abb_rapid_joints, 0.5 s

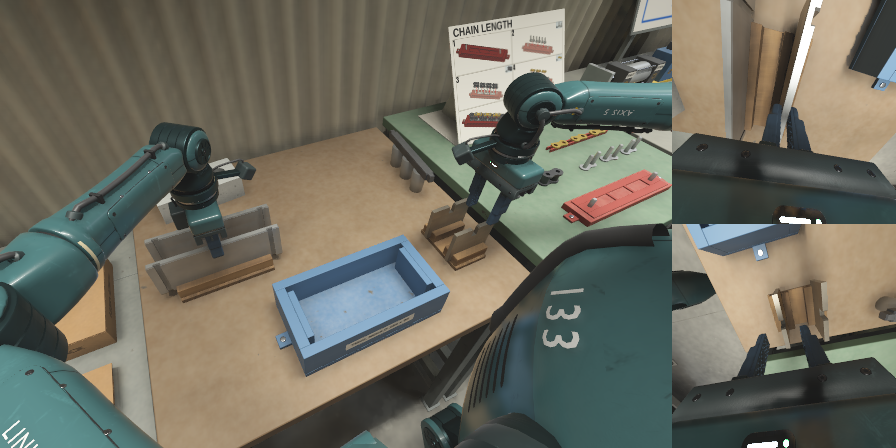R joints 82 67 -84 126 -93 90 -27, 364 -258 138, 0 0 -100, 100 -7 0, 44. L joints 82 33 -88 75 84 -86 129, 552 194 93, 0 1 -100, -100 7 0, 10. Torso joints 407. Base. Camera 107 212 572, 59 -36 -72, -50 -87 2
T_ROB_R: MoveAbsJ [81.7,66.6,-84.0,125.6,-93.4,90.4,-27.3], vmax, fine, tool0;
T_ROB_R: g_MoveTo 44.0;
T_ROB_L: MoveAbsJ [82.1,32.8,-88.3,75.5,83.9,-86.3,128.6], vmax, fine, tool0;
T_ROB_L: g_MoveTo 9.8;
Set_torso [407.5];
Set_base [0.0,0.0,0.0];

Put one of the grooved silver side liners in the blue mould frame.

T_ROB_R: MoveAbsJ [81.6,66.7,-84.0,125.8,-93.6,90.3,-27.2], vmax, fine, tool0;
T_ROB_L: MoveAbsJ [83.3,33.0,-87.6,76.2,84.4,-87.7,128.9], vmax, fine, tool0;
T_ROB_L: g_MoveTo 0.3;
Set_base [0.1,0.0,0.0];
